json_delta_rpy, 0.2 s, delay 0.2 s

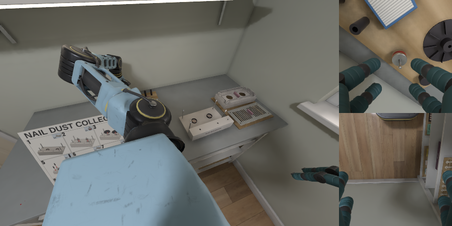R 411 -21 275, 0 0 -100, 0 100 0, 112, tips 19 -66 131, 19 66 131, -19 66 131, -19 -66 131. L -57 773 88, -14 13 -98, -69 -72 0, 36, tips 19 26 131, 19 -26 131, -19 -26 131, -19 26 131. Base. Head 72 49. Camera 75 77 581, 20 63 -75, 95 -30 0

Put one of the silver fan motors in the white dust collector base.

{"left": {"position": {"x": -0.5, "y": 0.2, "z": -0.7}, "grip": 0.33}}
